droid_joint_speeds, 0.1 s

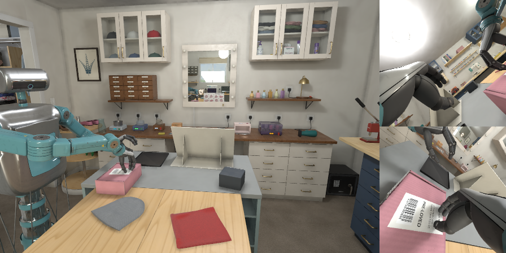R joints 86 6 -90 59 95 -47 -22, 561 75 91, 1 3 -100, 34 94 3, 23, tips 14 28 124, 21 67 125, 4 66 125. L joints -3 50 -14 123 -49 -24 91, 511 278 152, 84 -14 -53, -52 9 -85, 40, tips 15 -19 124, 21 -74 125, 4 -74 126. Torso joints 347. Base. Camera 1056 -974 585, -13 97 -22, 99 14 -1

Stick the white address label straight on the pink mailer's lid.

[0.00, 0.00, 0.00, 0.00, 0.00, 0.00, 0.00, 0.68, 0.005, -0.010, 0.000, 0.000, 0.000, 0.000, 0.000, 0.000, 0.000, 0.00, 0.00, 0.00, 0.00, 0.00, 0.00, 0.00, 0.59, 0.000, 0.000, 0.000, 0.000, 0.000, 0.000, 0.000, 0.000, 0.000, 0.000, 0.000, 0.000, 0.00]
